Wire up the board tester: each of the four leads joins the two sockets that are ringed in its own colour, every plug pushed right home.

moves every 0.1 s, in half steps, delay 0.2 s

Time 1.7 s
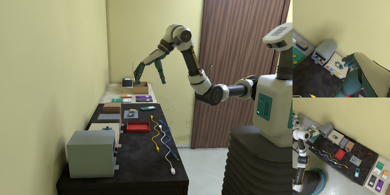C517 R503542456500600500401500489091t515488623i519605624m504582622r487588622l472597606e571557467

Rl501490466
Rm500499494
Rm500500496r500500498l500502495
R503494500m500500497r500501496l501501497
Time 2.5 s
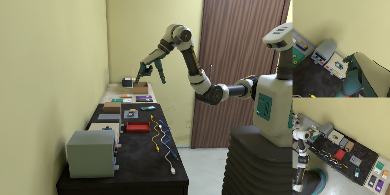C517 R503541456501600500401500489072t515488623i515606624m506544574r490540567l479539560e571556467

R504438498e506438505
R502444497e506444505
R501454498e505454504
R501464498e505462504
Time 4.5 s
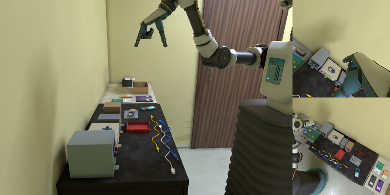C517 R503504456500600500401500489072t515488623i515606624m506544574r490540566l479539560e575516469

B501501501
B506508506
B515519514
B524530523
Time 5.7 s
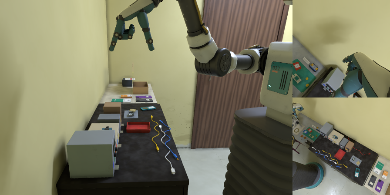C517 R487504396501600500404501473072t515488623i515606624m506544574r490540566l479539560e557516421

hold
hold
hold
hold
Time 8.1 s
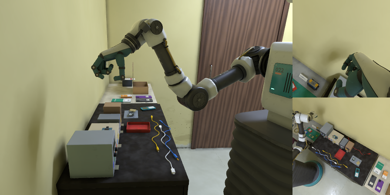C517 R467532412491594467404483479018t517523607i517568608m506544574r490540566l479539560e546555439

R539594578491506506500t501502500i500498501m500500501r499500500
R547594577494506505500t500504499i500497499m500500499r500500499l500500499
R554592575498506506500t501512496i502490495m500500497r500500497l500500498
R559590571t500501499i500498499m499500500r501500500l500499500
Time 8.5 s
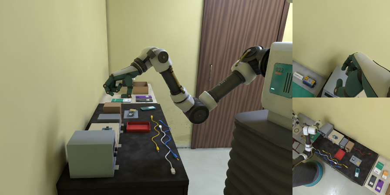C517 R471552428484590460404477486015t517525606i517565607m507544574r490540566l479539559e557576460

R561588565t500498501i499504502m500500502r500500501l500500501
R563590563501500496500
R565594560502500491500
R564596557502498487500
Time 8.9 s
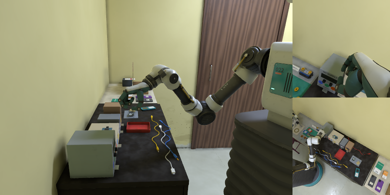C517 R481570443479589459404473490006t517531604i518561605m506543573r490540565l479539559e575587486

R564598552502498484500
R562600551497498480500
R563604549494498478500
R562600548493498480500
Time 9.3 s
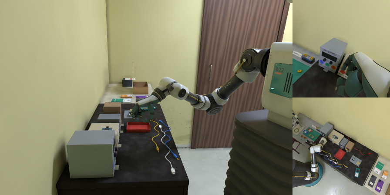C517 R495592456486591460403481489011t517528606i517565608m506544574r490540566l478539559e593583511

R558590543491500481500
R548572536492502484500
R540556530494502488500
R531540523496502492500
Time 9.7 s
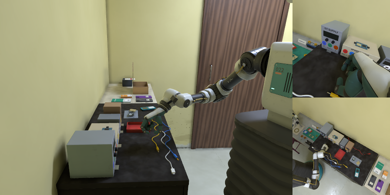C517 R508611466499589455401493489011t517528606i517565608m506544574r490540566l478539559e605571527

R521526515496502495500
R511512508
hold
R500498497501500498500
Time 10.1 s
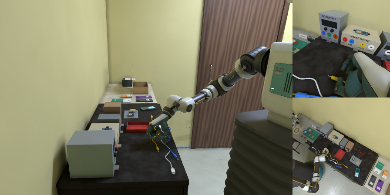C517 R514620470504588452400499490011t517528606i517565608m506544574r490540566l478539559e609565532

hold
R501498496
hold
R501502496
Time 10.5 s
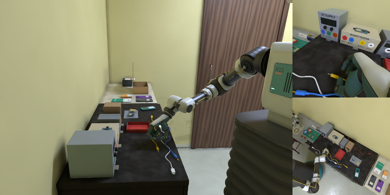C517 R515621471505587452400500491011t517528606i517565608m506544574r490540566l478539559e609565532

R500508490
R499518484
R500528480
R500534480
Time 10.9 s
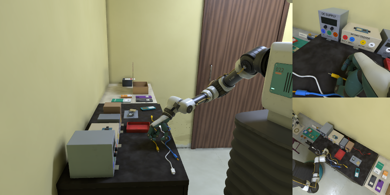C517 R515622471505587452400500491011t517528606i517565608m506544574r490540566l478539559e609566531

R502534484
R500526490
R501518496
R500508497
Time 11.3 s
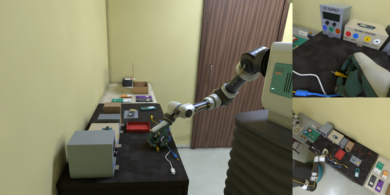C517 R515629467505587452400500491011t517528606i517565608m506544574r490540566l478539559e612577522

hold
hold
hold
hold
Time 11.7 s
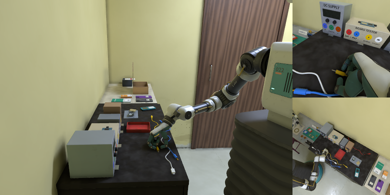C517 R515631467505587452400500491011t517528606i517565608m506544574r490540566l478539559e613579520

hold
R501496496
hold
hold
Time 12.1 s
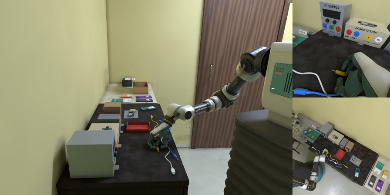C517 R515631467505587452400500491011t517528606i517565608m506544574r490540566l478539559e613579520

hold
R500500497
R500502497
R500504497
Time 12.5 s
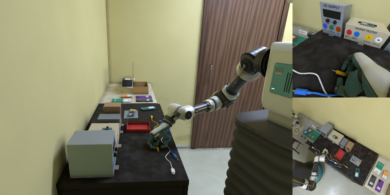C517 R515631467505587452400500491011t517528606i517565608m506544574r490540566l478539559e613579520

R500506497
R500506497
R500506497
R500498497t500500501
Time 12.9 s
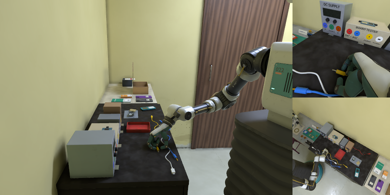C517 R515632467505587452400500491011t517528606i517565607m506544574r490540566l478539559e613580519

hold
hold
hold
R501498498
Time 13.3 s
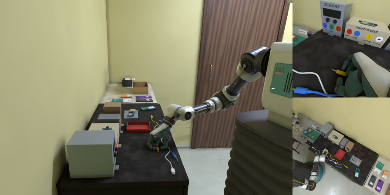C517 R515632467505587452400500491011t518528606i517565608m506544574r490540566l478539559e613580519

hold
Rt500505500i501495500
R500500497
Ri501495500
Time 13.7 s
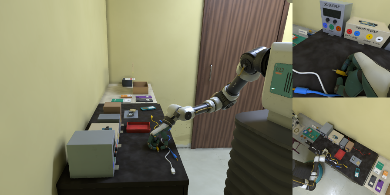C517 R515632467505587452400500491011t518529607i517565608m506544574r490540566l478539559e613580519

Ri500495500
Ri500495500
Rt499502500i500495500
Rt500503500i501495500
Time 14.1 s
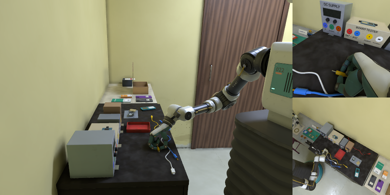C517 R515632467505587452400500491003t518533606i518558608m506543574r490540566l478539559e613580519

Rt499500500i500499500
R500502497t500502498i501498498m500500499r500500499l501500499
Rt500505497i501495497m500500497r500500497l501500497
Rt500506497i501494497
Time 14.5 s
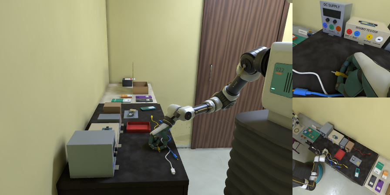C517 R515632467505587452400500491001t518534607i519556608m506543574r490540566l478539559e613580519

R501498498m500500497r500500497l501500497
R500488500t500507497i501493497m500500497r500500497
R498474499m500500497l501500498
R493452500500504500500t501505498i501495498m500500497r500500497l500500498
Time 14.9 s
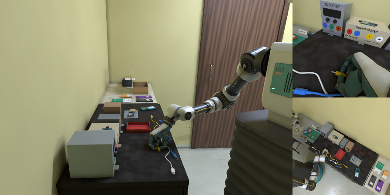C517 R515632467505587452400500491000t518535606i519555607m507544571r490540562l479539556e613581519

R488436503500512500500t500503499i500497499m500500497l500500498
R481432509502528501500m500500497r500501498l500501499
R479440512502546501500m500501498l500501499
R475452514502558501500i501497498r500502500
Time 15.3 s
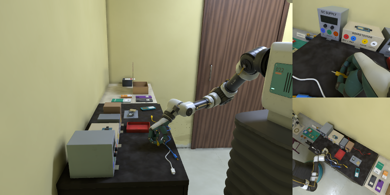C517 R514623468502588452400500496000t518534606i519555608m507544567r490540559l479539553e611575524

R473464513500560500500t501504498i501496497r500502499l500501499
R471474513501560498500t501505498m500500499
R471482513503560500500t501506497i501495497m500500498r499501498l500501499
R468490513503560500500i501494497
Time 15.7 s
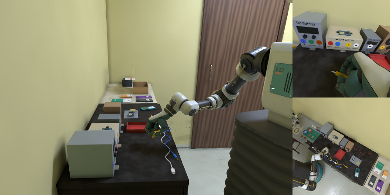C517 R509615471487588454404500528000t518534606i519555608m507545565r490542558l478541553e613579520

R468498513503560500500t500507497i501493496
R466502512502560497500r500501499l500500499
R464506511502562497500t501508497
R462510512502562497500
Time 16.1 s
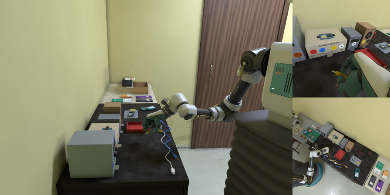C517 R502613475468588466426500567000t518535606i519555608m507545563r490542557l478542552e610593501

R459516512502560497500
R454520511502558497500
R450522510501558498500
R444522508501554498500
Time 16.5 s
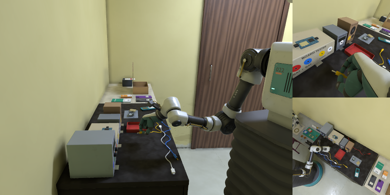C517 R495615478460589479454500589000t518535606i519555608m507545563r490543556l478542551e601599480

R440522508501548498500t500506497m500501499
R439520505501530498500t500505498i501494497
R442516504t501503499i501496498
R457510501t501504498m500499501r500500501l501500501
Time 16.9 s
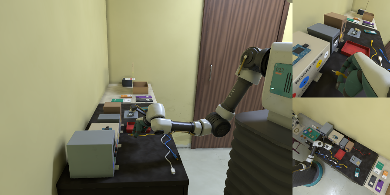C517 R482620481457590497492500600000t518535606i519555608m507545563r490543556l478542551e585596467

R473502500502500501500i501495497
R488498499t500504498
Rt500503499i501496498m500500501r500499500
Rm500500502r500499501l500500501
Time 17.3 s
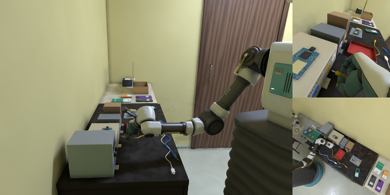C517 R474623482457590498495500600000t518535606i519555608m507544563r490543557l478542552e576591464

Rl500499501
hold
hold
hold
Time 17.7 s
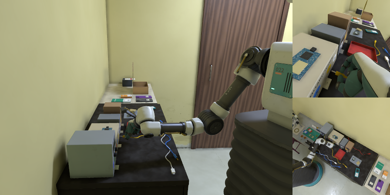C517 R473623482457590498495499600000t518535607i519555608m507544565r490542558l478541553e575591464

R506494499
hold
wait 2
R497494500500502490500
R492492501499504482500
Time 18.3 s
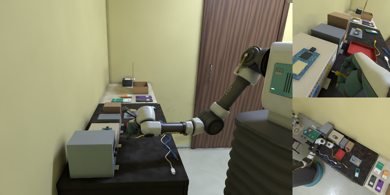C517 R474623482457590498495499600000t518535607i519555608m507544565r490542558l478541553e576591464

R489490502499504484500
R493494500500502493500
R496496499
R496496499
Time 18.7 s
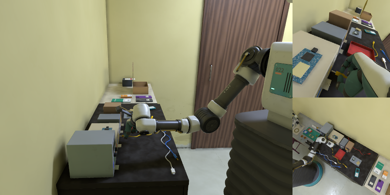C517 R472622482465594499497500600000t518535607i519555608m507544565r490542558l478541553e571588463

R494496498
R494494498
hold
hold
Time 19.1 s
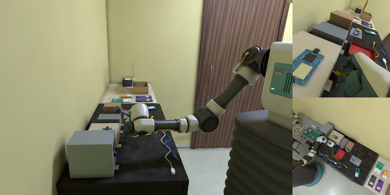C517 R471622483465594499497500600000t518535607i519555608m507544565r490542558l478541553e569587462

hold
hold
R501498498t502506497i501494496m500500501r500500501l501500501
Rt502509495i501491494m500500499r499500500l501500500
R498496499500500503500r500501499l500501499
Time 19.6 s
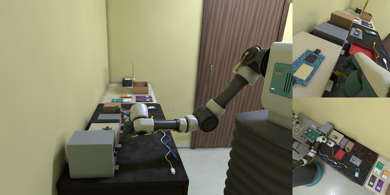C517 R471622482465594499497500600000t518535607i519555608m507544565r490542558l478541553e568587462

R496494499501502506500m500500498r500501498
R491496498500502507500t502511494i503489493l500501499
R490496497500502507500t502513494i503487492
R488494499500500507500t502515492i503486490m500501499r500500499l500500499
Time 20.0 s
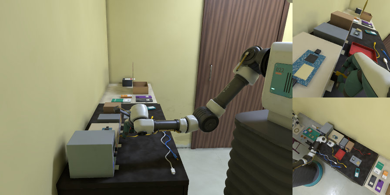C517 R470622482464593499497500600000t518535606i519555608m507544564r490543557l478541552e569587462

R490494500500500507500t503517491i504484489
R488494499500502507500t503519489i504483487
R487494498501502508500i504482486
R484494498501502508500
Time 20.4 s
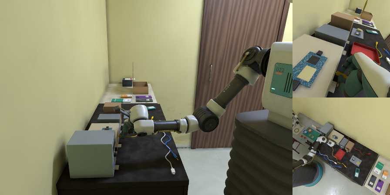C517 R468622482460591499498500600000t517535606i519554608m507545563r490543556l478542551e568587462

R484496498500502507500t505519489
R484494498500502507500
R482494497498500509500
R480494497500500507500
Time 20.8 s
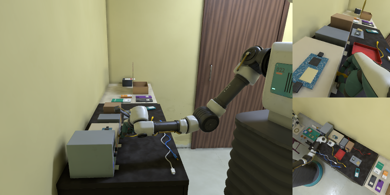C517 R467622482455589500500500600000t516536606i519555608m507545563r490543556l478542551e568586461

hold
Rt504519489i504482487
R484494498500500503500
hold
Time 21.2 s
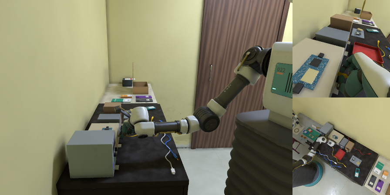C517 R466622482453588500500500600000t515536606i519555608m507545563r490543556l478542551e568586461

hold
R494496498t504510496i502490494
R501496498t501500500i500499500
R506496499t500497500i500502500
R508496499t500495501i500504499
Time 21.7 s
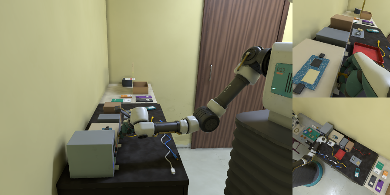C517 R466622482452588500500500600000t513536605i519555609m507545563r490543556l478542551e568587461

Rt500489500i499513499m500499503r500499502l500500501
R508492499t501489499i498515499m500499506r500498504l501497503
R516478505500502500500t503494500i499510499m500500506r500499503l501499504
R527462515500506500500m500500506r500499506l501498504
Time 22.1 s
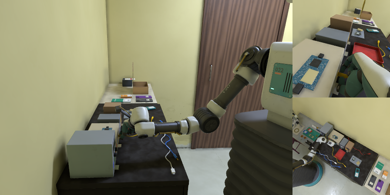C517 R466622482452588500500500600008t513530606i518561608m507545564r490542557l478542551e570588462

R537452537501516498500m500499505l501500505
R546450559500528497500i500499500r500499505
R551454582500538497500m500500502r500500502l500500502
R555464598499544494500r500500502l500500501
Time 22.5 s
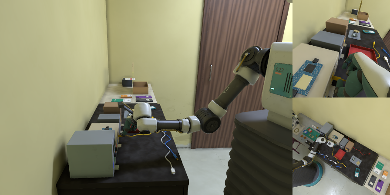C517 R469617484452588501503500600019t516524606i517571607m507544571r490541562l478539556e572589464

R556474606500544493500r500500501l500500501
R556482609502544494500
R557488612502544494500
R558496610502544494500
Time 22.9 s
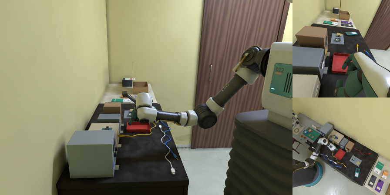C517 R481610504457589514531500595018t516524606i517570607m507544574r490540566l479539559e571587475

R561502610503544492500
R562508608502544491500
R563516606500542493500
R563522603498542496500
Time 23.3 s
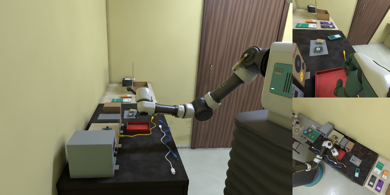C517 R492609526467590527558497582018t516524606i517570607m507544574r490540566l479539559e572584490

R564528599497540498500
R559530588496538499500
R549534571494532501500
R539536551495526504500
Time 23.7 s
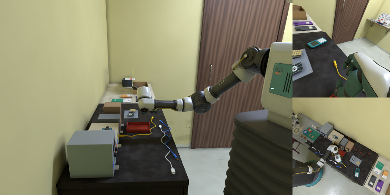C517 R505614547479592534578495562018t516524606i517570607m507544574r490540566l479539560e574578503

R526530532495516504500
R515524516
R505512506499502502500
hold
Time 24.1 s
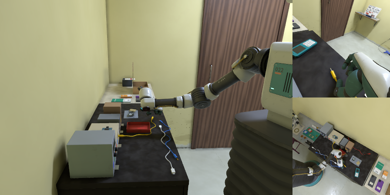C517 R513622559483593534588499547018t516524606i517570607m507544574r490540566l479539560e576575508

hold
hold
hold
R499502504
R496508509
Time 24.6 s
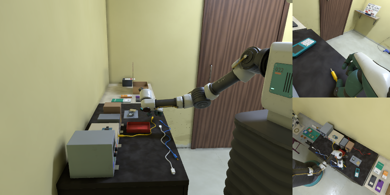C517 R513624560483593533589500546018t516524606i517570607m507544574r490540566l479539560e576575508

R492518514
R491526516
R493528512
R498526506
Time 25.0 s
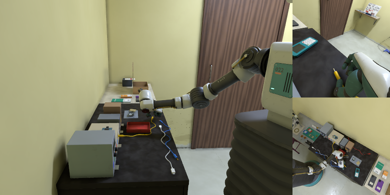C517 R512626562483593533589500546018t516524606i517570607m507544574r490540566l479539560e573575507

R502518501
R504510498
R504502498
hold
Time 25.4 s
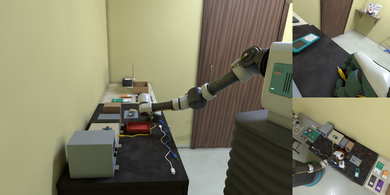C517 R511632564483593533589499546018t516524606i517570607m507544574r490540566l479539560e569574503

hold
Rt500504500i500495500
hold
Ri501495500
Rt500503501i500495501
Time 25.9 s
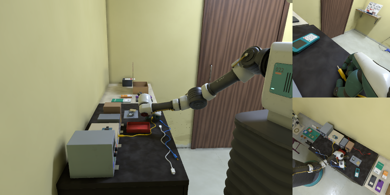C517 R511632564483593533589500546017t517524606i517568607m507544574r490540566l479539560e569574503

hold
Rt500503501i500495500
Rt500503500i501495500
R502500497t500503500i501495500
